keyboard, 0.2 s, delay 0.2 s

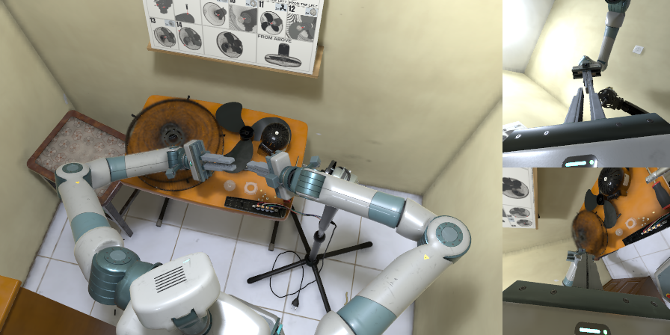R -32 1238 605, -60 62 51, 25 75 -61, 1. L -101 1262 625, 79 -50 -35, 20 75 -63, 13. Base. Camera 2259, -3 90 44, 100 3 0

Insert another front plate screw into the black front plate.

-
